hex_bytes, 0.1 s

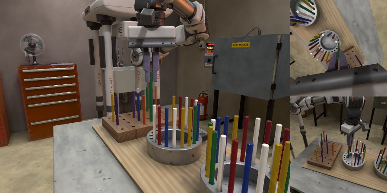R 14 67 493, 0 100 1, -99 0 -13, 7. Base. Camera 289, 0 23 97, 100 2 0

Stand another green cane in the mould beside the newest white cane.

812801880800800800FFF800800800
